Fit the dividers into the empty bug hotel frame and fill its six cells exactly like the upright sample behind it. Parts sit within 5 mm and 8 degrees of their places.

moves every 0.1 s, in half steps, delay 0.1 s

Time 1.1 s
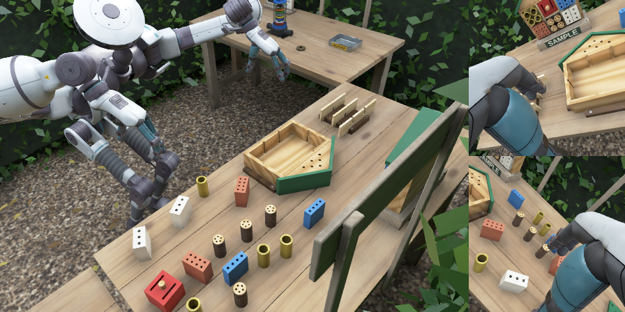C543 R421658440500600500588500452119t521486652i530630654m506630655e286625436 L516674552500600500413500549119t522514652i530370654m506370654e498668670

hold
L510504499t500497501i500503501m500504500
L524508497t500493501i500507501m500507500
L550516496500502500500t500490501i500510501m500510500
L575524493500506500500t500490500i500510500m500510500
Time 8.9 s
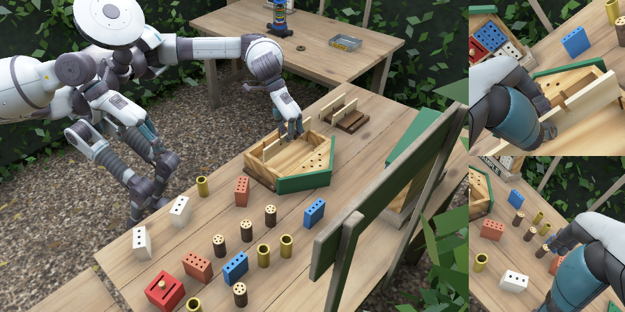C543 R421658440500600500588500452119t521486652i530630654m506630655e286626436 L531704494504600497437505578003t522454653i529430654m506431655e507683627

L500514500
L500514500
L500508500
hold
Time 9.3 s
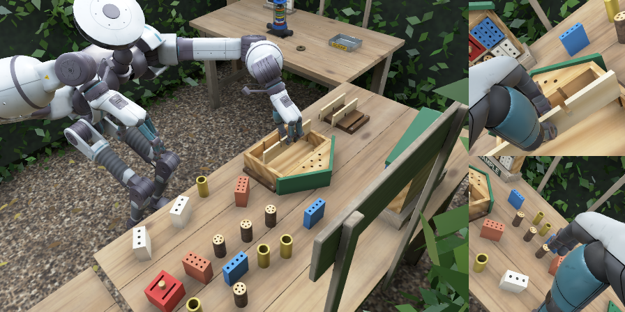C543 R421658440500600500588500452119t521486652i530630654m506630655e286626436 L531707494504600497437505577003t522454653i529430654m506431655e507685627

L500500500
hold
L500502500
L500512500
L500522500
L500530500i500510496m500505498
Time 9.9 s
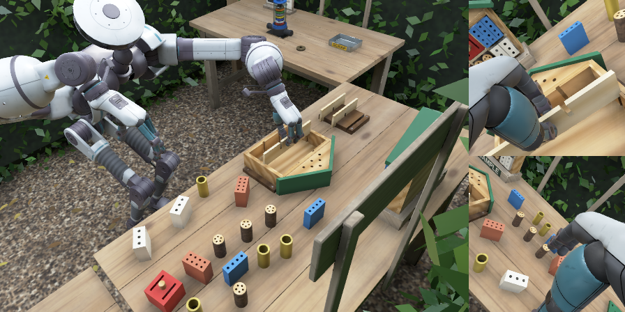C543 R421658440500600500588500452119t521486652i530630654m506630655e286626436 L531709494504600497437505577003t522454653i529430654m506431655e507686628

L500532500e499510506
L500532500
L500530500
L500530500
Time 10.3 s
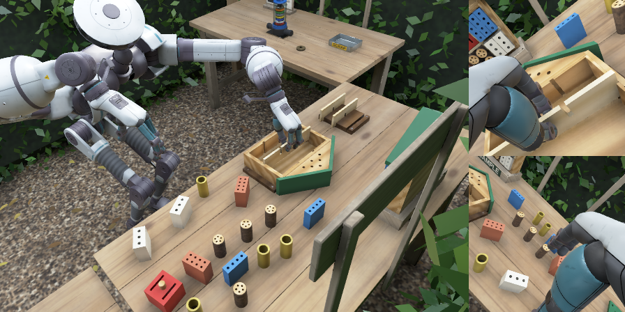C543 R421658440500600500588500452119t521486652i530630654m506630655e286626436 L531716494504600497437505577003t522454653i530430654m506431655e507689629

L499528502
L499516502
L500504500
L500500500
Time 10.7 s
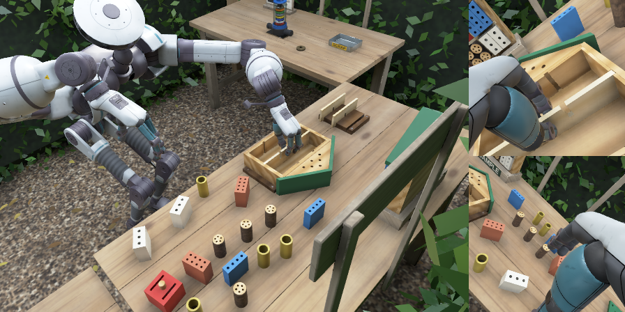C543 R421658440500600500588500452119t521486652i530630654m506630655e286626436 L531720494504600497437505577003t522454653i530430654m506431655e506692629

hold
Lt500490497i500507497m500504498
Lt500497499i500503499m500501499
L500498500t500501500i500499500m500499500
hold
Li500499500m500499500
Lt500501500i500499500m500499500
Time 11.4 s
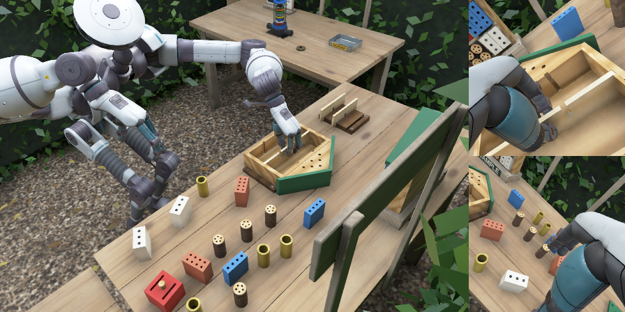C543 R421658440500600500588500452119t521486652i530630654m506630655e286626436 L531720494504600497437505577006t522456653i530429654m506430655e506692629

L500496500t500503500i500497500m500497500
L500484500t500507500i500493500m500492500
L500468500t500502500i500499500m500497500
L504444502t500503500i500497500m500496500e503468495
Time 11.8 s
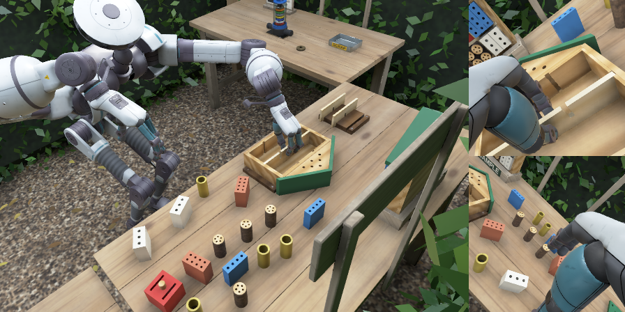C543 R421658440500600500588500452119t521486652i530630654m506630655e286626436 L531719494504600497437505577013t522459653i530425654m506426655e506691629

L508428507t500502500i500498500m500497500e504458497
L526436523
L549458545
L568480562502498501500
